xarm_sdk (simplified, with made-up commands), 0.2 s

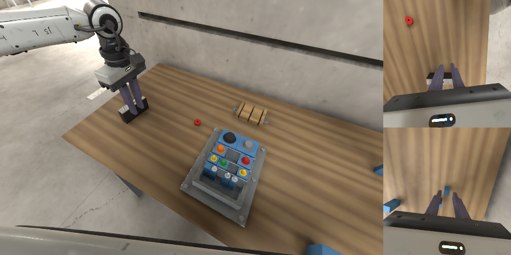R 405 -574 88, 0 0 -100, 88 -47 0, 36. L 509 230 112, 0 0 -100, -92 40 0, 22. Base. Head 5 52. Camera 145 7 485, 62 6 -78, 10 -100 0
right.set_servo_cartesian([404.7, -573.5, 88.3, 179.9, -0.2, 61.7])
right.set_gripper_position(236)
left.set_servo_cartesian([509.3, 229.8, 112.2, 180.0, 0.2, -113.6])
left.set_gripper_position(147)
base.move(0.0, 0.0, 0.0)
head.move(5.5, 51.5)

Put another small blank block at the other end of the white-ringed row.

right.set_servo_cartesian([403.7, -573.6, 78.3, 179.9, -0.2, 57.7])
left.set_servo_cartesian([509.2, 229.8, 112.5, 180.0, 0.2, -113.6])
base.move(0.1, -0.1, 0.0)
